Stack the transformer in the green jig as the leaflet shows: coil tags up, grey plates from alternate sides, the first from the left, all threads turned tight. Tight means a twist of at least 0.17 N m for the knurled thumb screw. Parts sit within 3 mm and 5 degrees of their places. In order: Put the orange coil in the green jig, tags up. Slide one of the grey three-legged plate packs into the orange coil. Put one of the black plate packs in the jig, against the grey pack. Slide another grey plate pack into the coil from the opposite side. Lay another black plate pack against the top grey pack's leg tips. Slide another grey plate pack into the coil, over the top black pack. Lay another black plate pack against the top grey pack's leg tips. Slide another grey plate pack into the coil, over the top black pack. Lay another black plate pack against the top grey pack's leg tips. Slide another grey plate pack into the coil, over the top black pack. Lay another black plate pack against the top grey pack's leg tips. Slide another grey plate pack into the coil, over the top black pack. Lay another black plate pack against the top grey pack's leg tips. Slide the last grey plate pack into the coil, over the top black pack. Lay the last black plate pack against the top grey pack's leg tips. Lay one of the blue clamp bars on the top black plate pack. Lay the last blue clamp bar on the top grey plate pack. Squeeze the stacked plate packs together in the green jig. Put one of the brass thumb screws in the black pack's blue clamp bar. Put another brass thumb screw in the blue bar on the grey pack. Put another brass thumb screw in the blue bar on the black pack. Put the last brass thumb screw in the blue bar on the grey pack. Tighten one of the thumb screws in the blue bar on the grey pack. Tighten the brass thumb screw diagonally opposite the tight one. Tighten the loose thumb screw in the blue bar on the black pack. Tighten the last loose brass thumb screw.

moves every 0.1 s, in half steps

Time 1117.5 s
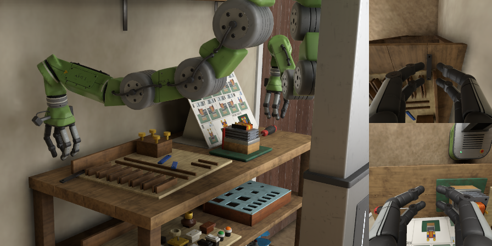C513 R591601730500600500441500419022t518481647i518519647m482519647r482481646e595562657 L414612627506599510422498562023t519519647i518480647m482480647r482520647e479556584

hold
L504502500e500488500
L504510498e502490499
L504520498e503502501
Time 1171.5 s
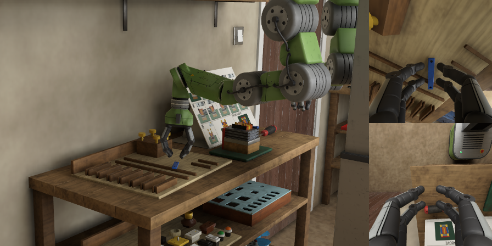C513 R625602775500600500441500419022t518481647i518519647m482519647r482481646e629561701 L499623666494599489600505493024t518520647i518480647m482480647r482520647e555559616

L503522496503500501500
L503522496
L503520496501500502500
L501516497
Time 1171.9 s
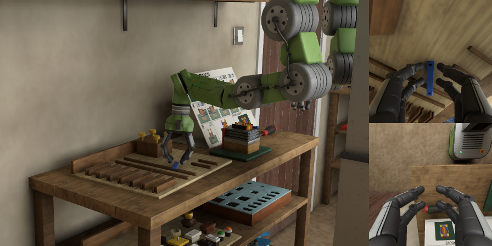C513 R625602775500600500441500419022t518481647i518519647m482519647r482481646e629561701 L499628666493599490600506493024t518520647i518480647m482480647r482520647e555561615

L501510497
L502504499
L502502499
hold
hold
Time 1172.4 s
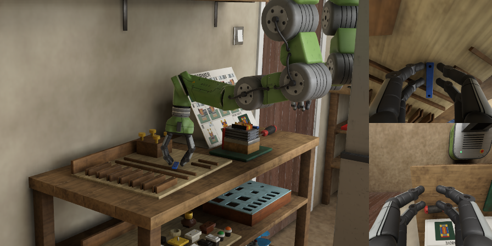C513 R625602775500600500441500419022t518481647i518519647m482519647r482481646e629561701 L499629666493599490600506493024t518520646i518480647m482480647r482520647e555562615

Lt500495500i500505500m500505500r500495500
hold
Lt500495500i500505500m500505500r500495500
Lt500495500i500505500m500505500r500495500
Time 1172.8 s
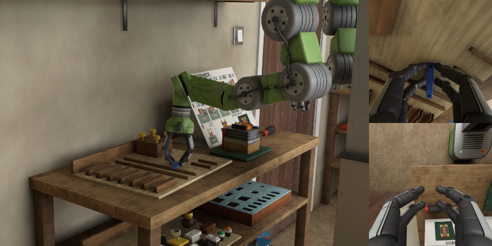C513 R625602775500600500441500419022t518481647i518519647m482519647r482481646e629561701 L499629666493599490600506493014t518514646i518485647m482485647r482515647e555562615

Lt500495500i500505500m500505500r500495500
Lt500501500i500501500m500501500r500494500
Lt500494497i500510496m500510496r500491496
hold
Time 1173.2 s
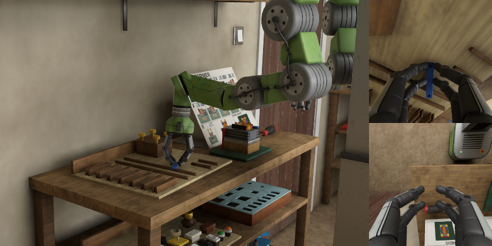C513 R625602775500600500441500419022t518481647i518519647m482519647r482481646e629561701 L499629666493599490600506493007t518512646i518489646m482487646r482512647e555562615

Li500508497
Li500505498m500506498
L500504496i500506498m500506498r500493498
Lt500498499i500507497m500508497r500492497
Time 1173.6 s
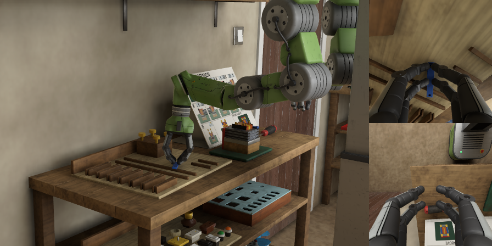C513 R625602775500600500441500419022t518481647i518519647m482519647r482481646e629561701 L499628666493599490600506493002t518508644i518491645m482490645r482510646e555562615

Lt500497499i500508496m500509496r500490496
L501500497t500496498i500509495m500510495r500489495
L501496497t500495498i500511495m500511495r500488495
L501484497500502500500t500494497i500512494m500512494r500486494
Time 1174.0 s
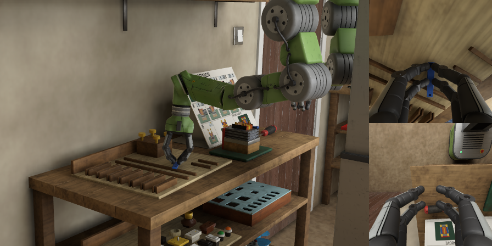C513 R625602775500600500441500419022t518481647i518519647m482519647r482481646e629561701 L499628666493599490600506493002t518509645i518491645m482491645r482510646e555561615

L503468496502504499500t500493497i500513494m500513494r500485493
L510456502502512499500t500492496i500514493m500515493r500484492
L522448507499524498500t500491496i500515492m500516492r500482491
L538446512498538496500t500490496i500517492m500517492r500481491
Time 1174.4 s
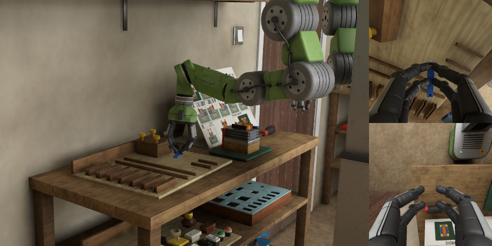C513 R625602775500600500441500419022t518481647i518519647m482519647r482481646e629561701 L502618667493599491598505480001t518508645i518491645m482491645r482511646e557558614

L553448520499554494500t500489495i500518491m500518491r500480490
L566454529501564493500i500519490m500519490r500479489
L577462532501570493500t500488493i500520489m500520489r500477488
L584470533498574492500t500487493i500521488m500521488r500476487
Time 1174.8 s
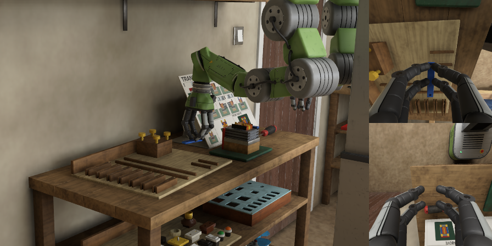C513 R625602775500600500441500419022t518481647i518519647m482519647r482481646e629561701 L518609674493600495576502435001t518508645i518492645m482491645r482511646e562556612

L585474535498574492500t500486492i500522487m500522487r500475486
L586476537500574491500t500485492i500523487m500524487r500474485
L586478537500574491500t500484491i500524486m500525486r500473484
L586480537500574491500i500526485m500526485r500472483
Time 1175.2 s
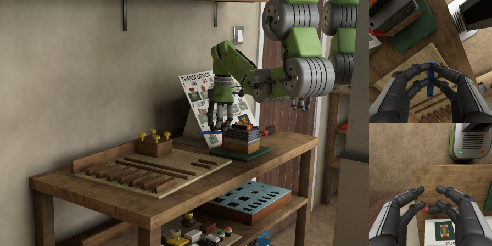C513 R625602775500600500441500419022t518481647i518519647m482519647r482481646e629561701 L537604682496600497530499405001t519508645i518492645m482491645r482511646e566556613

L586482537500574491500t500483490i500526484m500526484r500471483
L585486539500574491500
L585492542501574493500
L577498541501570493500
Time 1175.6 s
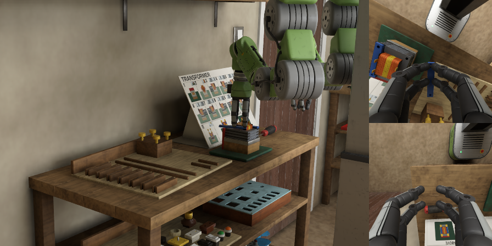C513 R625602775500600500441500419022t518481647i518519647m482519647r482481646e629561701 L555601692500600498474498403001t519508645i518491645m482491645r482511646e568556618

L564504537501562493500
L547508530499548494500
L529508521500532496500
L514506511503518496500
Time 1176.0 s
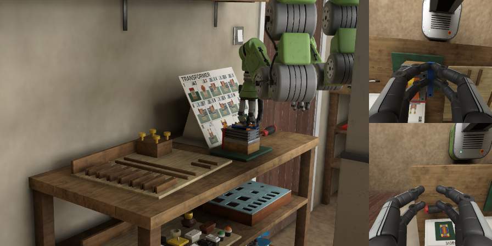C513 R625602775500600500441500419022t518481647i518519647m482519647r482481646e629561701 L564603698502600497446498416001t519508645i518491645m482491645r482511646e570556625

L507502501
hold
L501498497
L499498498
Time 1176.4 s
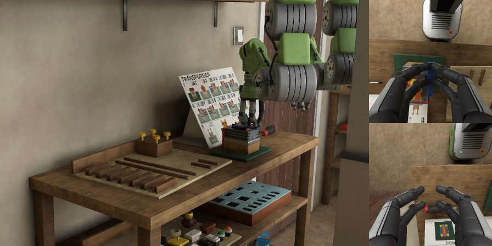C513 R625602775500600500441500419022t518481647i518519647m482519647r482481646e629561701 L565603698503600498444500417001t519508645i518491645m482491645r482511646e570557625

hold
hold
hold
L502500499499500503500
L503502501499502503500
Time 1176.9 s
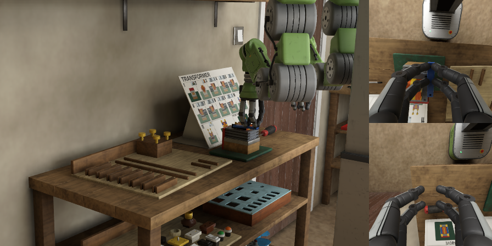C513 R625602775500600500441500419022t518481647i518519647m482519647r482481646e629561701 L565604699503600497444499417001t519508645i518491645m482491645r482511646e570557625

L506504504500502504500
L506508504498502505500
L506508504498502505500
L505508504500502504500
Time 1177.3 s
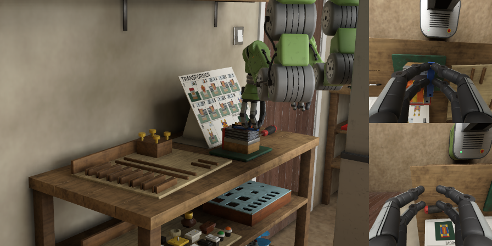C513 R625602775500600500441500419022t518481647i518519647m482519647r482481646e629561701 L566605700499600496442496418001t519508645i518491645m482491645r482511646e571558627

L503508501
L502504499
hold
hold
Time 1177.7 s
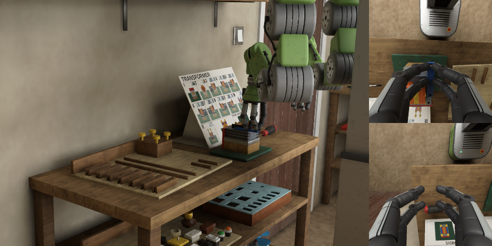C513 R625602775500600500441500419022t518481647i518519647m482519647r482481646e629561701 L566607701498600496442496419001t519508645i518491645m482491645r482511646e571558627

Lt500483491i500526485
Lt500489494i500519490m500519490r500479489
Lt500500499i500504498m500504498r500494497
Lt500508501i500492501m500493501r500505500
Lt500510502i500490502m500490502r500507501
Li500490502m500490502r500508501
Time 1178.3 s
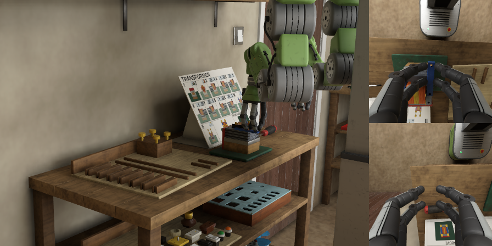C513 R625602775500600500441500419022t518481647i518519647m482519647r482481646e629561701 L566607701498600496442496419016t518517646i518485646m482485646r482515646e571558627

Lt500503501i500495501m500495501r500504501
Li500499500m500499500
hold
L504498494
L508498489
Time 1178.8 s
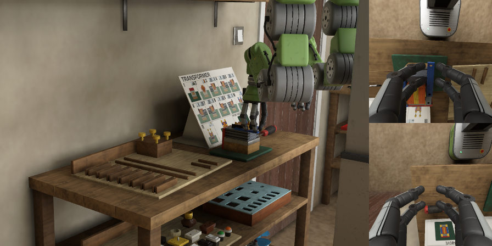C513 R625602775500600500441500419022t518481647i518519647m482519647r482481646e629561701 L566607700498600496442496419020t518518647i518482646m482482647r482518647e571558627

L518496482502502499500
L527496475504502498500
L534500469504502498500
L535502468504502498500
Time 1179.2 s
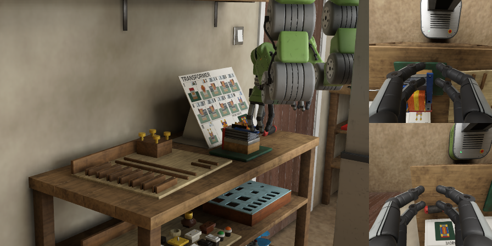C513 R625602775500600500441500419022t518481647i518519647m482519647r482481646e629561701 L573606695499600499441498420020t518518647i518482646m482482647r482518647e572559621

L531506473
L523510479501500497500
L511510487
L505508493
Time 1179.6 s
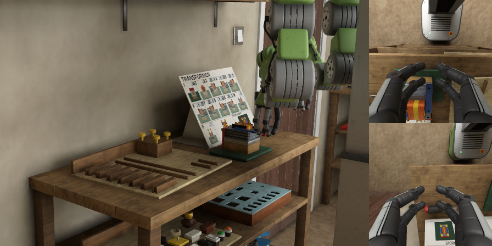C513 R625602775500600500441500419022t518481647i518519647m482519647r482481646e629561701 L577608692500600500441500420020t518518647i518482646m482482647r482518647e573560616

hold
L501500497e500532504
Le500532504
Le500532504
Le500532504
Le500532504
Le500532504
Le500534504
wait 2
Lt500497500i500502500m500503500r500497500
Lt500495500i500504500m500505500r500495500
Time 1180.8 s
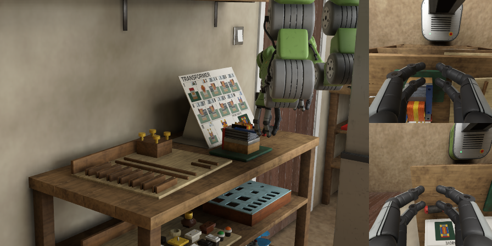C513 R625602775500600500441500419022t518481647i518519647m482519647r482481646e629561701 L577609692500600499441500420019t518517647i518483646m482483647r482517647e573561616

Lt500495500i500504500m500505500r500494500
Lt500495500i500505500m500505500r500494500
Lt500495500i500505500m500505500r500494500
Lt500495500i500505500m500505500r500494500
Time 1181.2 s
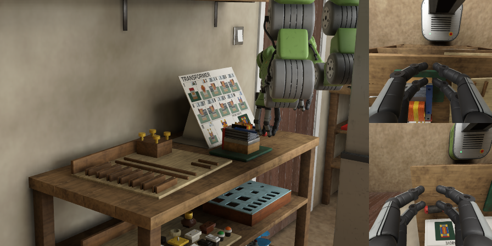C513 R625602775500600500441500419022t518481647i518519647m482519647r482481646e629561701 L577609692500600499441500420007t519510647i518488646m482489647r482510647e573561616

Lt500495500i500505500m500506500r500494500
Lt500495500i500505500m500506500
Li500505500
L497500499t500496498i500505498m500506497r500493497
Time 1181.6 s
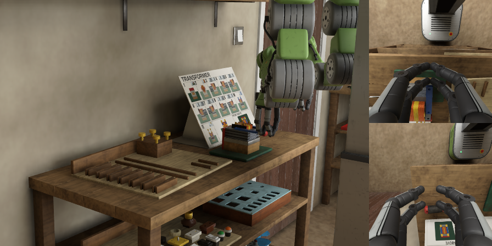C513 R625602775500600500441500419022t518481647i518519647m482519647r482481646e629561701 L577609692500600499441500420000t519506647i518492647m482493648r482507648e573561616

L496500502503500501500t500495498i500506498m500507497
L495500503t500496498
L493500504t500495498i500506497m500507497r500493497
L491498505t500496498i500506497
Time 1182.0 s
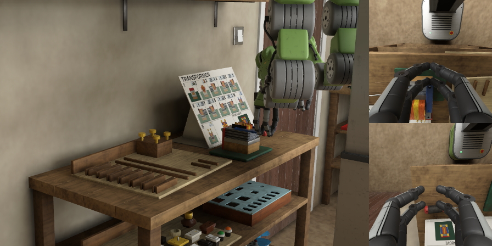C513 R625602775500600500441500419022t518481647i518519647m482519647r482481646e629561701 L576609693500600500440500420000t519505647i518493647m482494647r482506647e573561617

L491498505
L491498505
L491500505
L490500503m500506497
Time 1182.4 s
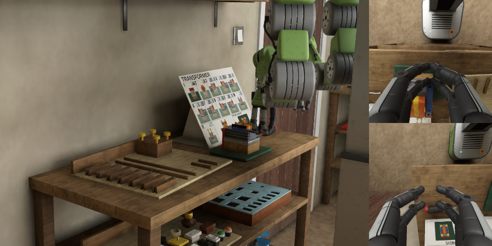C513 R625602775500600500441500419022t518481647i518519647m482519647r482481646e629561701 L574609694500600500440500420000t519505647i518493647m482494647r482506647e573561618

L490500503i500505498r500494497
L491498505t500497498
L493498504e498506510
L493498504
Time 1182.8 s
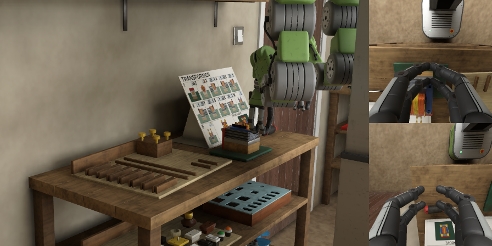C513 R625602775500600500441500419022t518481647i518519647m482519647r482481646e629561701 L572609696500600500441500420000t519505646i518493647m482494647r482506647e572561620

L491498505
L491498505m500505498
L491500505
L491500505i500504498r500495498
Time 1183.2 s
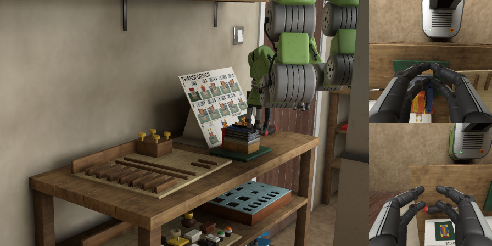C513 R625602775500600500441500419022t518481647i518519647m482519647r482481646e629561701 L570609697500600500441500420000t519505646i518493647m482494647r482506647e572562621

L493498504
L494498501r500495497
L496500500
Lm500504497
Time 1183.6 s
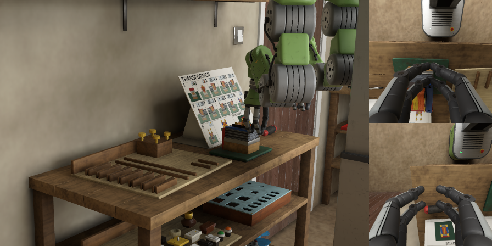C513 R625602775500600500441500419022t518481647i518519647m482519647r482481646e629561701 L568609698500600500441500420000t519505646i518493646m482494647r482506647e571561622

Lt500497499r500495498
Lm500504498
Lr500496498
Lt500498498
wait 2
Lt500497499
L503496496t500501500i500500499m500500499r500500499
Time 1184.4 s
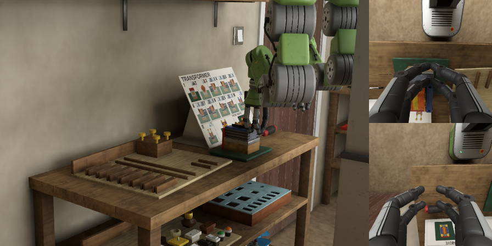C513 R625602775500600500441500419022t518481647i518519647m482519647r482481646e629561701 L568609699500600500441500420000t519506646i518493646m482493646r482506646e571562623

L507492492t500520503i500481503m500481503r500519503
L513488486t500540503i500459503m500457503r500543503
L522480482t500541501i500453500m500452500r500548500
L529472478t500531497
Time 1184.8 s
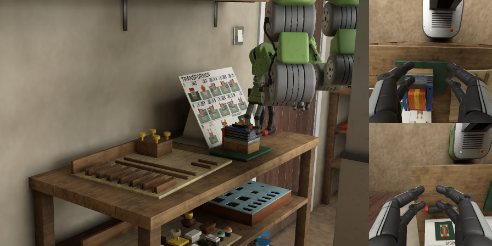C513 R625602775500600500441500419022t518481647i518519647m482519647r482481646e629561701 L572605696500600501441500420079t519547649i518452649m482452649r482548649e572560620

L538468478t500515497i500484497m500484497r500516497
L546462485m500495498
L553456498r500501499
L558448513
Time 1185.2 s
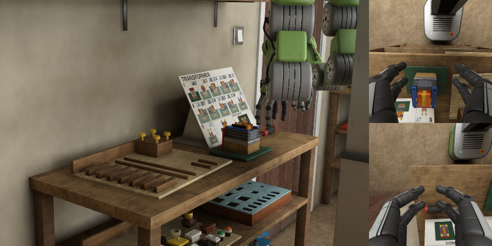C513 R625602775500600500441500419022t518481647i518519647m482519647r482481646e629561701 L582597694499600501441500420098t519557646i518443647m482443646r482557647e575555619

L559442528i500501500m500501500
L546442537
L517450538t500499500r500499500
L483462533
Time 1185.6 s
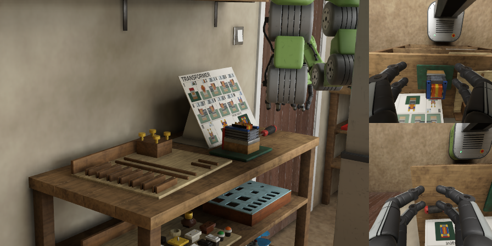C513 R625602775500600500441500419022t518481647i518519647m482519647r482481646e629561701 L589585703500600500441500420097t519556646i518444647m482443646r482556646e578547629

L447478525
L421494518
L411512514
L413528520
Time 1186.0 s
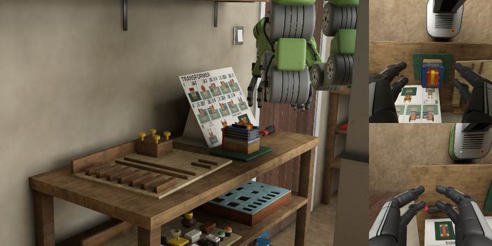C513 R624602775500600500441500419022t518481647i518519647m482519647r482481646e629561701 L572586708500600500441500420097t519556646i518444647m482443646r482556646e573546634

L423542526
L438550532501500502500
L455554530e483520524
L471548522
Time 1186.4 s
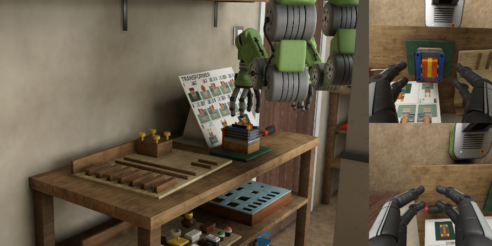C513 R625602776500600500441500419022t518481647i518519647m482519647r482481646e629561701 L560597715500600499441499420097t519556646i518444647m482443646r482556646e568551640

L484536513
L493524504
hold
hold
